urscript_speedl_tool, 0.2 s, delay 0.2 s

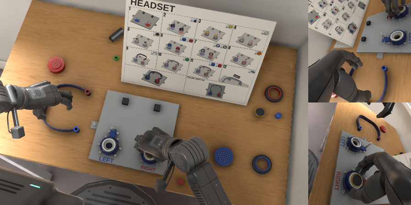R 1 1038 235, 0 100 0, -83 0 56, 41, tips 15 19 125, 24 75 125, 6 76 125, -10 40 63, -22 39 57. L -280 981 349, 0 100 0, -88 0 -47, 61, tips 15 -9 125, 24 -85 126, 6 -84 126, -10 -40 66, -21 -39 60. Base. Camera 1083, 1 93 36, 100 -1 0

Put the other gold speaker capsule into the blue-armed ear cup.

speedl(in_tool([-0.016, -0.012, -0.086, 0.01, 0.02, 0.04]), a=5) # right
rq_move(149) # right
set_thumb([0.000, 0.000, 0.000]) # right
set_index([0.000, 0.000, 0.000]) # right
set_middle([0.000, 0.000, 0.000]) # right
set_ring([0.000, 0.000, 0.000]) # right
set_little([0.000, 0.000, 0.000]) # right
speedl(in_tool([0.000, 0.000, 0.000, 0.00, 0.00, 0.00]), a=5) # left
rq_move(93) # left
set_thumb([0.000, 0.000, 0.000]) # left
set_index([0.000, 0.000, 0.000]) # left
set_middle([0.000, 0.000, 0.000]) # left
set_ring([0.000, 0.000, 0.000]) # left
set_little([0.000, 0.000, 0.000]) # left
set_base([0.000, 0.000, 0.00])
